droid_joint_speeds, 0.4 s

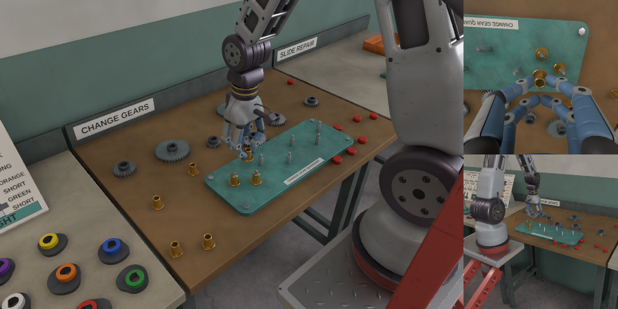R joints -3 21 130 1 28 -94, 671 21 91, 1 1 -100, -9 100 1, 13, tips 18 -15 147, 18 14 147, -18 6 144, -18 -8 144. Torso joints 450. Base. Camera 169 477 608, 60 -50 -62, -64 -76 0

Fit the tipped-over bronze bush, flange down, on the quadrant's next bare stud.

[0.26, 0.05, -0.02, 0.02, -0.02, -0.14, 1.00, 0.000, 0.000, 0.000, 0.000, 0.000, 0.000, 0.000, 0.000, 0.000, 0.000, 0.000, 0.000, 0.000, 0.000, 0.000, 0.000]
